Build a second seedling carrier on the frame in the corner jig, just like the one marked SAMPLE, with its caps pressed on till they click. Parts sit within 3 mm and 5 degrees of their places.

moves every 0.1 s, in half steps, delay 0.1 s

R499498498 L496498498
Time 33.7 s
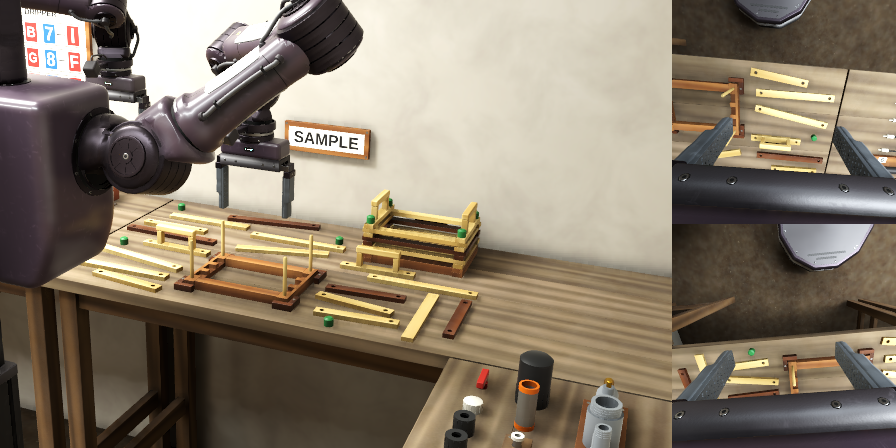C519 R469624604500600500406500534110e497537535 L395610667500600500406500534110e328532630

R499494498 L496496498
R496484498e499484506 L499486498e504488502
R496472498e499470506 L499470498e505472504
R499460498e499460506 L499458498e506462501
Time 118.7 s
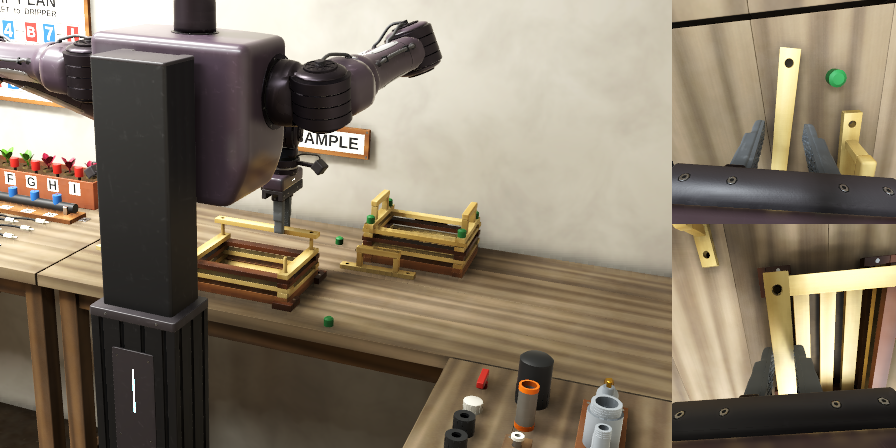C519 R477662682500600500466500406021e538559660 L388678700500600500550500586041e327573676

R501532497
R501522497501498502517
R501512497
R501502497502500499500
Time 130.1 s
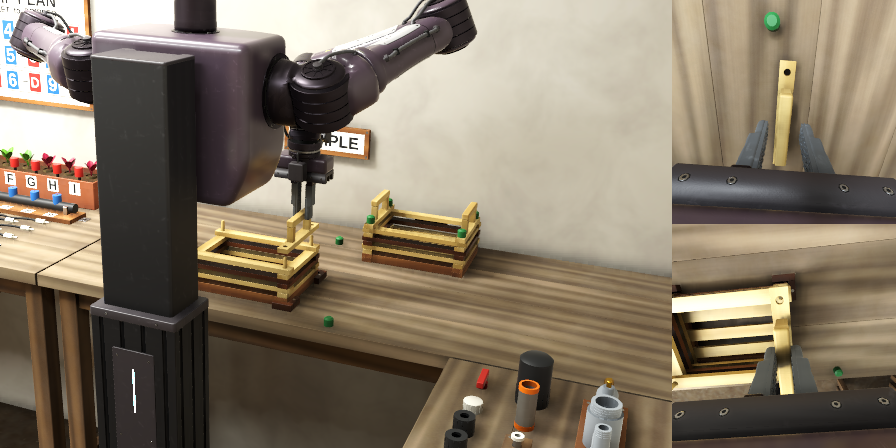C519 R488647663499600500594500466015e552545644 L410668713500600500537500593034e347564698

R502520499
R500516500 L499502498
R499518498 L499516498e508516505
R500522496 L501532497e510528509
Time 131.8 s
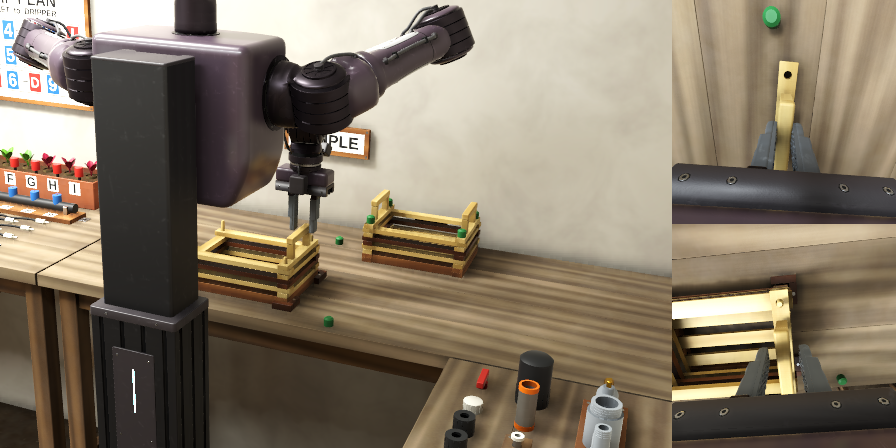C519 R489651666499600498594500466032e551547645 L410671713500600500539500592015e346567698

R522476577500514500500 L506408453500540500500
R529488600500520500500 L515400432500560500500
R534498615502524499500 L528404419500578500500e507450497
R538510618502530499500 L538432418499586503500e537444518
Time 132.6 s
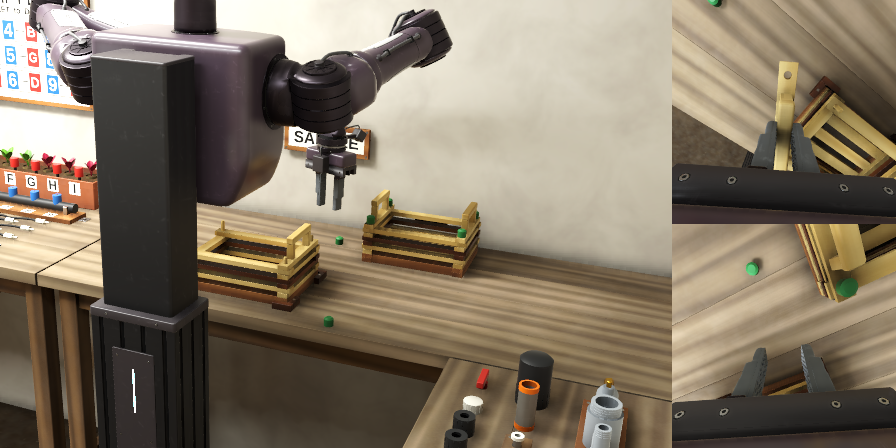C519 R503660715499600499573500432037e539556659 L427644685499600500600501505015e362550703

R529592596501520497500 L568500470499564498500e585488528
R520574571502514499500 L550504479499546498500e562494517
R511552547504508499500 L530508489499528498500
R506528521 L515506494500514500500
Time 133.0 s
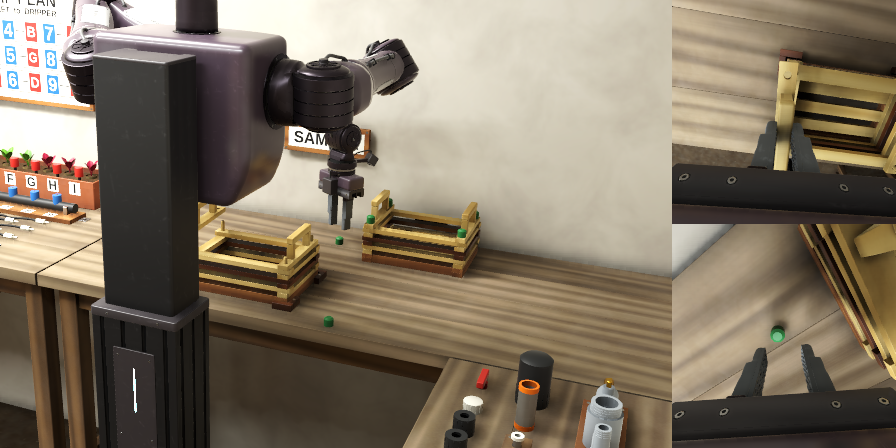C519 R508675731500600499565499424037e528568667 L438646681499600500595501470015e375548707

hold
hold
hold
hold
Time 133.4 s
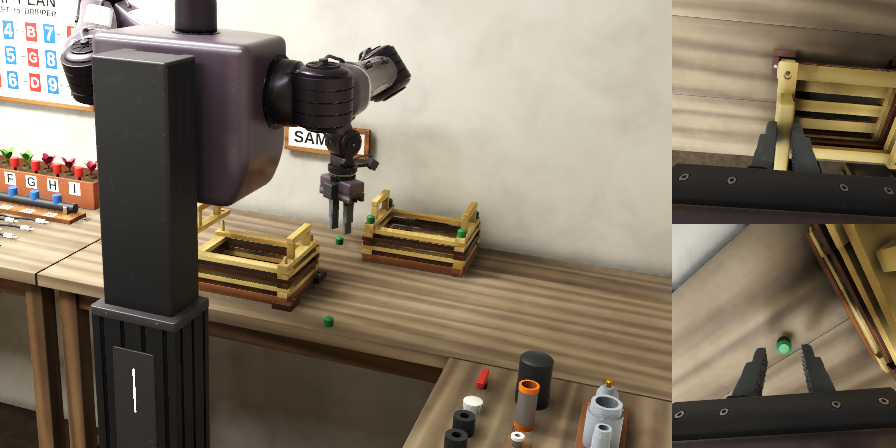C519 R508678733500600500565500424037e525572669 L439646681499600500594501466015e378548708

hold
L499508498
L499516496501498497500
L500518496
R499502496 L501516497500500500500
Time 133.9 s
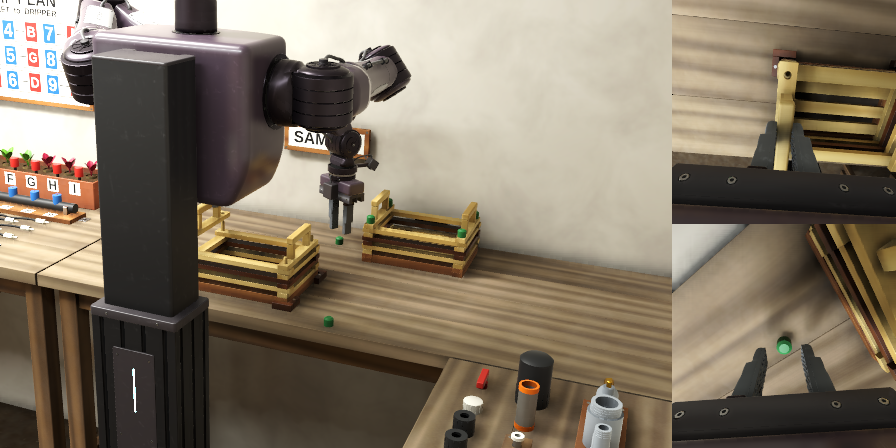C519 R508678733500600500565500424037e525572668 L439649681500600500594500467015e378550709

R499518496 L500518500
R501534497501500502500 L499522498
R501532497 L501520497
R499520496500500500463 L501514497500500500517
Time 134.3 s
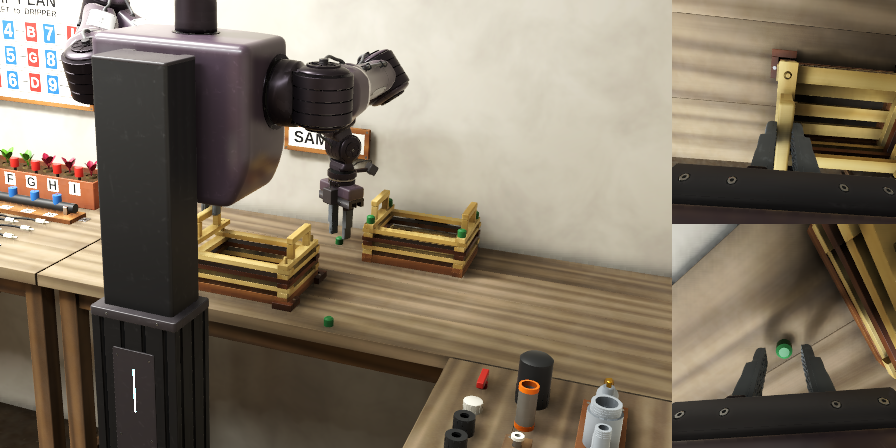C519 R508683733499600500565500424037e523576669 L439653681500600500594500467015e379553710

R501508497 L500506496
R500502496
hold
hold
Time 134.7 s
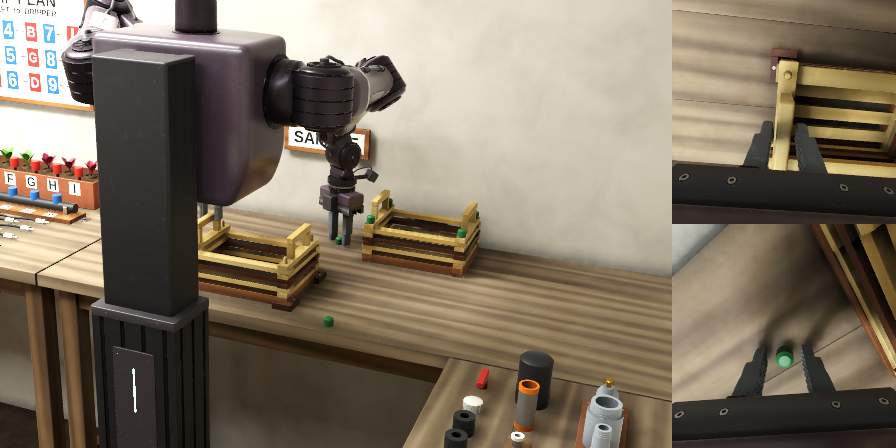C519 R508685733500600500565500424037e523577669 L439655681500600500594500467032e380554710

L500500500
hold
hold
R501494497 L499496498
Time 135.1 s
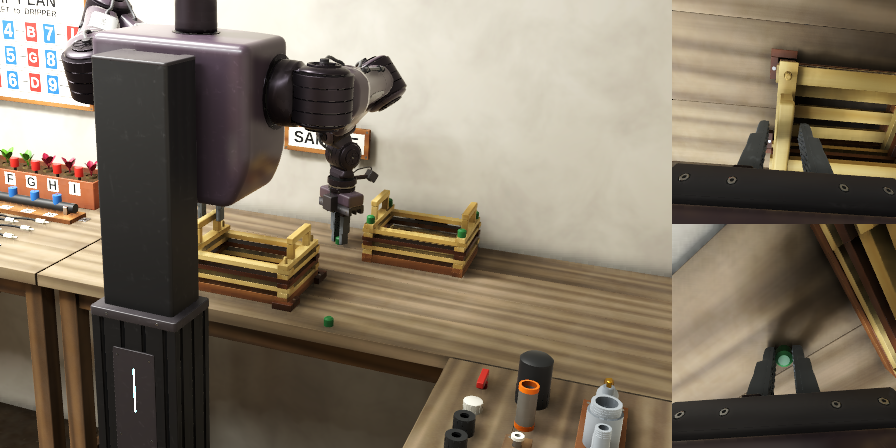C519 R508685733500600500565500424017e523577669 L439655681500600500594500467032e379554710

R500480496 L499480503
R498460488 L496466512
R493432469500494500500 L488466532
R486408445500488500500 L480476554
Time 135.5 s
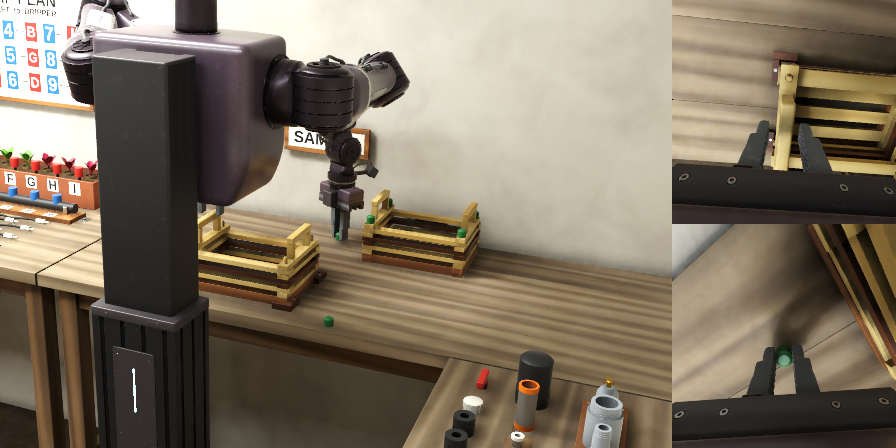C519 R508679732500600500565500424017e528570667 L438650684500600500594500467032e374551708

R478396418500482500500e569432457 L471486583500494500500e442494481
R472398397498476501500e568436449 L464494603500486500500e441500479
R471416389498468501500e555442447 L460498615500468500500e453508483
R470440385498464501500e546456451 L458500622500448500500
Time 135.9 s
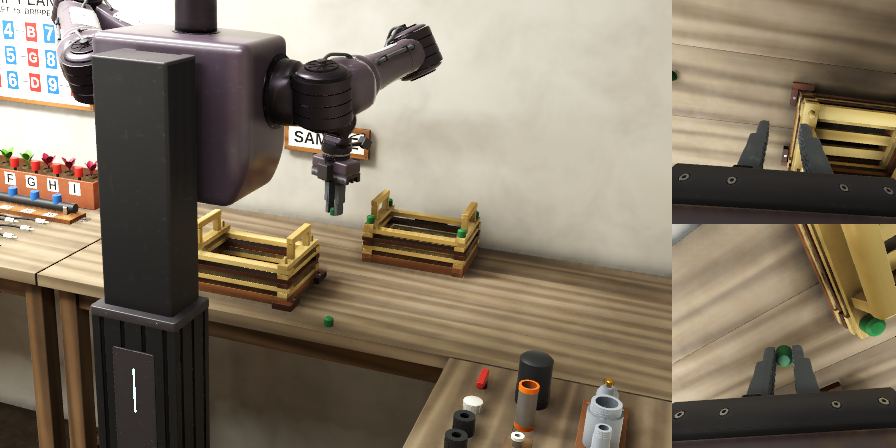C519 R503657713500600501577501436017e543555656 L431648704500600499597499475032e361551703

R469468383498464501500e536474459 L457500625503428501500
R470490385498466501500e527490469 L457500625503414501500
R474500395498472501500e521492475 L461500623501408502500
R477502408498480501500e515494482 L461500623500406500500
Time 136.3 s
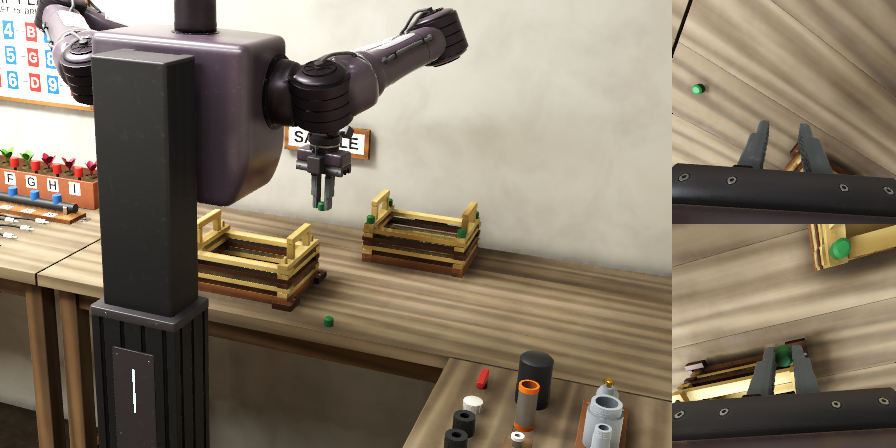C519 R496651688500600501591501458017e551550647 L421648732500600500595500532032e359554703

R483506436498488501500e508504493 L461510623503406501500
R490510463500492500500 L460524622503408501500
R496508482 L463548612503414501500
L467570602500420500500e574552532
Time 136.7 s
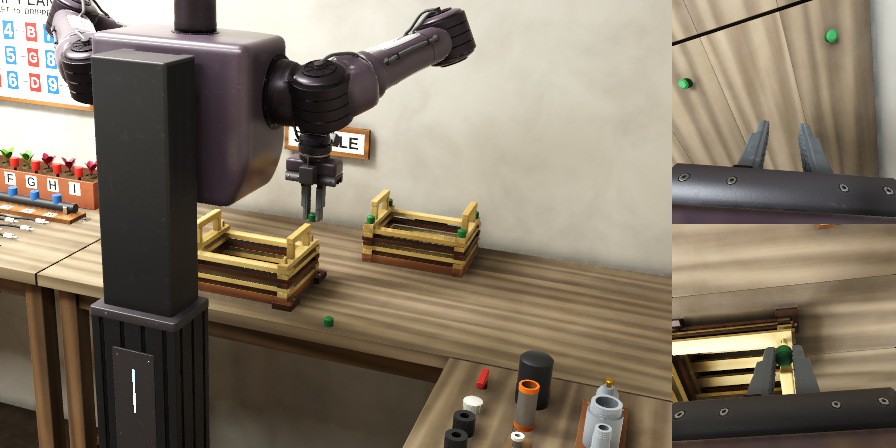C519 R493652676500600501594500467017e552551646 L412652760500600500550500586032e367560708

L473578587502428499500e581560528
L481578569503438501500e587570521
L484576555503446501500e597576515
L491562540503458501500e596576505
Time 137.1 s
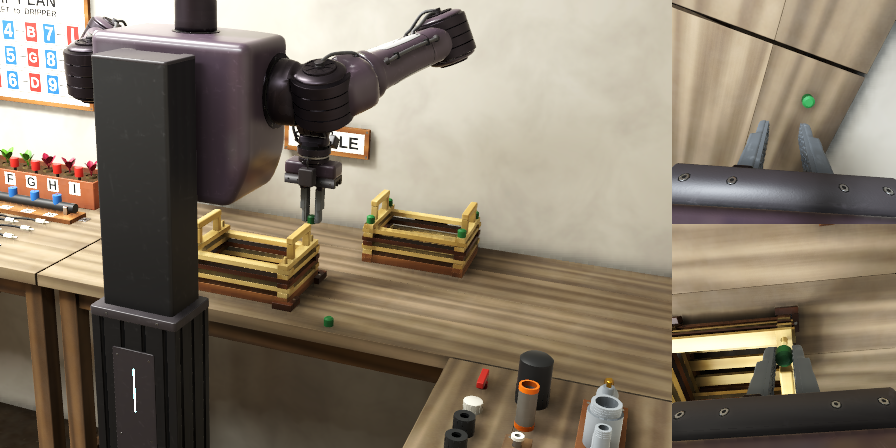C519 R492653676500600500594500466017e552551646 L405670779500600499500501600032e385574713

L496544525503472501500e586570496
L503522509502486499500
hold
hold
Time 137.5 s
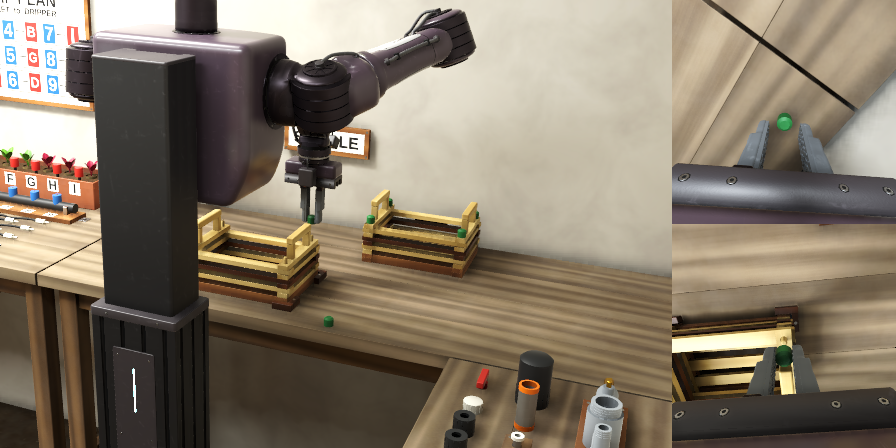C519 R493653676500600501594500466017e552551646 L404678785500600500482500598032e395583712

hold
hold
hold
R501516497498500501500
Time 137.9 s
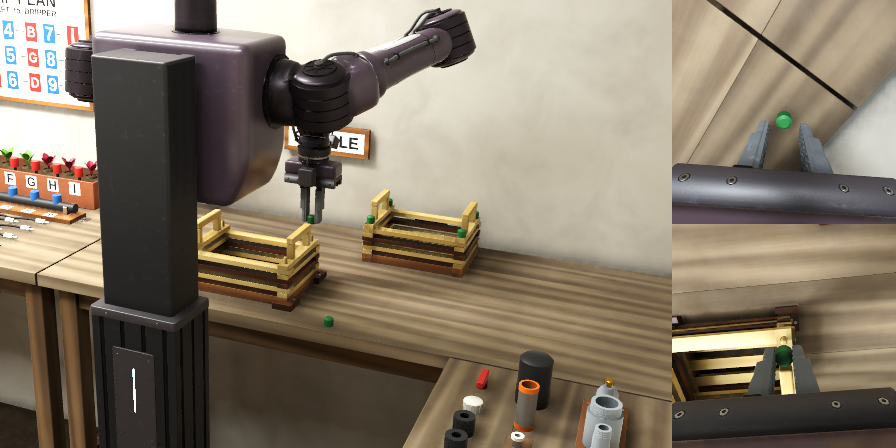C519 R493653676500600501594500466017e552551646 L404678785500600500482500598032e395583712

R501532497
R501528497
R501518497 L499500492
R501514497 L498516490
